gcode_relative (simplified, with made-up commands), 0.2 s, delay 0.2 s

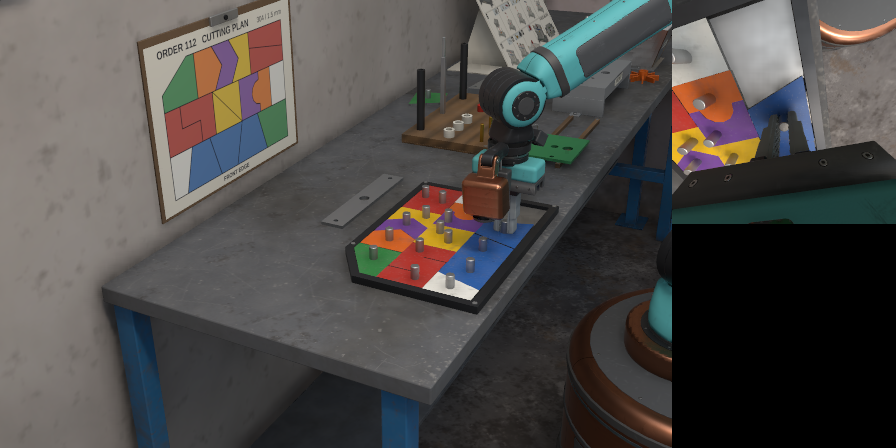R 402 279 808, 0 0 -100, -98 20 0, 13. Base. Camera 187 1612 1465, 33 -84 -44, -94 -35 -4

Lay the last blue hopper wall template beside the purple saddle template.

G91 G1 X0.7 Y0.5 Z-0.4 A0.0 B0.0 C0.0 S29.8
